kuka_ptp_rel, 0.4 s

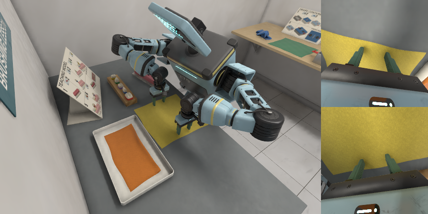R joints 137 22 -104 133 94 -75 28, 325 -61 23, 1 0 -100, 98 -18 1, 60. L joints 139 51 -109 136 -87 78 -17, 369 195 24, 1 0 -100, 98 -17 1, 60. Torso joints 323. Base. Camera 867 520 751, -50 -52 -70, -75 66 4

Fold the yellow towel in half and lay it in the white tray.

R: PTP_REL {A1 -0.69, A2 -0.04, A3 -0.65, A4 -0.21, A5 -1.05, A6 0.26, A7 -0.03}
L: PTP_REL {A1 -0.79, A2 -0.01, A3 -0.42, A4 0.23, A5 -1.16, A6 -0.39, A7 0.41}
